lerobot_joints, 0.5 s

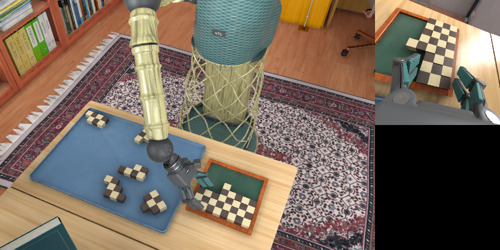R joints 114 -5 22 75 40 -35 72, 863 178 47, 2 67 -75, 100 -3 0, 85. Torso joints 632. Camera 1443 337 1057, -63 -24 -74, -37 93 2
{"j1.pos": 113.6, "j2.pos": -5.0, "j3.pos": 22.5, "j4.pos": 74.9, "j5.pos": 39.6, "j6.pos": -35.5, "j7.pos": 71.8, "grip.pos": 76, "t1.pos": 632.2}

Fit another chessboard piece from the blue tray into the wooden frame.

{"j1.pos": 119.5, "j2.pos": -2.7, "j3.pos": 23.1, "j4.pos": 82.0, "j5.pos": 43.5, "j6.pos": -29.0, "j7.pos": 75.2, "grip.pos": 60, "t1.pos": 632.2}
